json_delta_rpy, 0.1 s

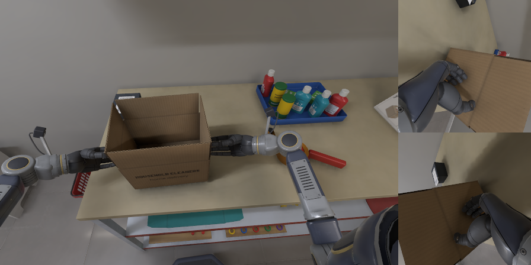R 469 -94 160, -9 99 10, 67 14 -73, 53, tips 15 13 124, 21 81 125, 4 81 125, -12 80 121, -28 83 109. L 472 211 159, -9 -99 11, -67 14 73, 53, tips 15 -13 124, 21 -81 125, 4 -81 125, -13 -81 122, -28 -83 109. Base. Head -7 50. Camera 109 -9 657, 63 -8 -77, -12 -99 0

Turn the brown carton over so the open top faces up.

{"right": {"position": {"x": 1.7, "y": 0.4, "z": -5.6}, "rotation": {"roll": -0.3, "pitch": 3.5, "yaw": 0.0}, "grip": 0.58}, "left": {"position": {"x": 1.7, "y": 0.1, "z": -5.3}, "rotation": {"roll": 0.4, "pitch": 3.4, "yaw": 0.0}}}
